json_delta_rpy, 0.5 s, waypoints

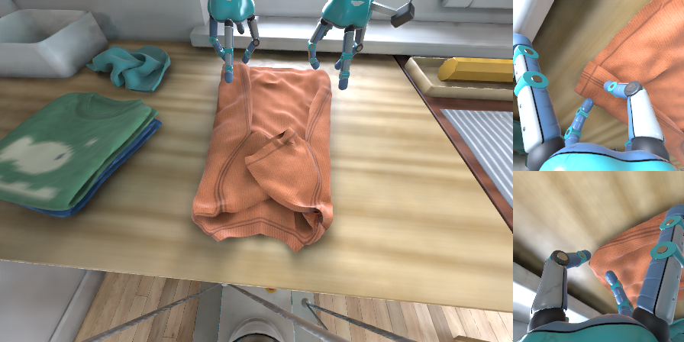R 565 -155 39, 4 5 -100, -4 100 5, 34, tips 0 -24 123, 96 0 108, 0 24 123, -96 0 108. L 589 47 41, 7 0 -100, -9 -100 -1, 26, tips 0 20 123, 96 0 109, 0 -19 123, -91 0 113. Base. Head 0 56. Camera 148 0 240, 56 0 -83, 0 -100 0

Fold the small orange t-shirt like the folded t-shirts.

{"right": {"position": {"x": 0.2, "y": 4.1, "z": -23.9}, "rotation": {"roll": 0.5, "pitch": 0.1, "yaw": 0.0}, "grip": 0.28, "index": {"index_x": 0.1, "index_y": 0.0, "index_z": 0.3}, "middle": {"middle_x": 0.0, "middle_y": -0.1, "middle_z": 0.0}, "ring": {"ring_x": 0.9, "ring_y": 0.0, "ring_z": 0.4}}, "left": {"position": {"x": -0.3, "y": -2.5, "z": -22.1}, "rotation": {"roll": 0.0, "pitch": -0.3, "yaw": 0.0}, "index": {"index_x": 0.3, "index_y": 0.0, "index_z": -0.1}, "middle": {"middle_x": 0.0, "middle_y": -0.5, "middle_z": 0.0}, "ring": {"ring_x": -3.6, "ring_y": 0.0, "ring_z": -3.5}}}
